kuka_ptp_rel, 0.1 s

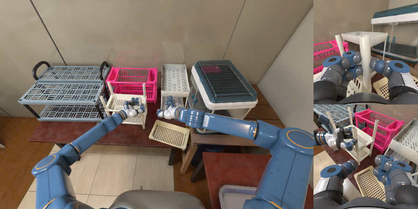R joints 49 74 66 119 37 -33 -33, 551 -16 349, 65 58 -50, 67 -75 0, 33, tips 0 -29 116, 15 27 117, -15 27 117. L joints 63 100 70 85 11 18 -40, 640 133 284, 72 -70 0, -70 -72 0, 11, tips 0 18 106, 15 -15 109, -15 -16 109. Torso joints 194. Camera 60 3 917, 67 3 -74, 5 -100 0

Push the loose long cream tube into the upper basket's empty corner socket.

R: PTP_REL {A1 -3.35, A2 0.63, A3 -0.31, A4 -3.29, A5 1.22, A6 -0.06, A7 -0.36}
R: GRIP(32.7)
L: GRIP(0.0)
